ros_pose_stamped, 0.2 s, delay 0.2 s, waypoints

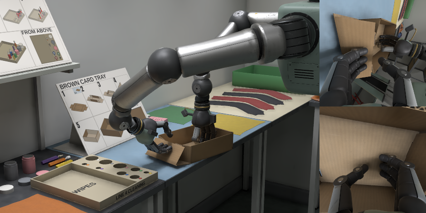R 471 -36 19, 0 -3 -100, -7 -100 3, 25, tips 0 -19 142, 23 24 145, 0 23 145, -23 24 145. L 527 138 80, -27 -82 -50, -15 -48 86, 25, tips 0 22 145, 23 -20 146, 0 -20 146, -23 -21 146. Base. Camera -358 1613 646, 51 -82 -25, -85 -52 -1
right_pose: {position: {x: 0.4709, y: -0.0363, z: 0.0185}, orientation: {x: 0.999, y: -0.037, z: 0.002, w: 0.016}}
right_gripper: {position: 0.0252}
right_thumb: {thumb_x: 0.0000, thumb_y: -0.0194, thumb_z: 0.1419}
right_index: {index_x: 0.0230, index_y: 0.0236, index_z: 0.1453}
right_middle: {middle_x: 0.0000, middle_y: 0.0235, middle_z: 0.1452}
right_ring: {ring_x: -0.0230, ring_y: 0.0240, ring_z: 0.1451}
left_pose: {position: {x: 0.5271, y: 0.1377, z: 0.0796}, orientation: {x: 0.857, y: -0.132, z: -0.081, w: 0.492}}
left_gripper: {position: 0.0250}
left_thumb: {thumb_x: 0.0000, thumb_y: 0.0222, thumb_z: 0.1449}
left_index: {index_x: 0.0230, index_y: -0.0202, index_z: 0.1459}
left_middle: {middle_x: 0.0000, middle_y: -0.0205, middle_z: 0.1464}
left_ring: {ring_x: -0.0230, ring_y: -0.0209, ring_z: 0.1462}
base: {forward: 0.0000, left: 0.0000, turn_left: 0.000}

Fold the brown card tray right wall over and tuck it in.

right_pose: {position: {x: 0.4703, y: -0.0386, z: 0.0099}, orientation: {x: 0.999, y: -0.033, z: 0.002, w: 0.012}}
right_gripper: {position: 0.0380}
right_thumb: {thumb_x: 0.0000, thumb_y: -0.0286, thumb_z: 0.1450}
right_index: {index_x: 0.0230, index_y: 0.0262, index_z: 0.1469}
right_middle: {middle_x: 0.0000, middle_y: 0.0271, middle_z: 0.1468}
right_ring: {ring_x: -0.0230, ring_y: 0.0280, ring_z: 0.1463}
left_pose: {position: {x: 0.5292, y: 0.1429, z: 0.0706}, orientation: {x: 0.859, y: -0.131, z: -0.083, w: 0.489}}
left_gripper: {position: 0.0280}
left_thumb: {thumb_x: 0.0000, thumb_y: 0.0226, thumb_z: 0.1451}
left_index: {index_x: 0.0230, index_y: -0.0215, index_z: 0.1465}
left_middle: {middle_x: 0.0000, middle_y: -0.0226, middle_z: 0.1474}
left_ring: {ring_x: -0.0230, ring_y: -0.0219, ring_z: 0.1472}
base: {forward: -0.0003, left: 0.0000, turn_left: 0.000}
